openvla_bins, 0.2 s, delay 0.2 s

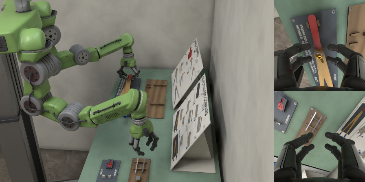R 34 237 1397, 15 81 57, 87 -38 31, 29, tips 18 -23 147, 18 22 147, -18 22 147, -18 -23 147. L -48 -79 2087, 4 86 50, 95 13 -30, 35, tips 18 25 131, 18 -26 131, -18 -26 131, -18 26 130. Base. Camera 1035, -4 -86 -51

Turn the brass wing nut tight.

128 128 128 128 128 128 58 128 128 128 128 128 128 128 128 128 128 128 128 128 128 128 128 128 128 48 128 128 128 128 130 128 128 130 128 128 126 128 128 128 128
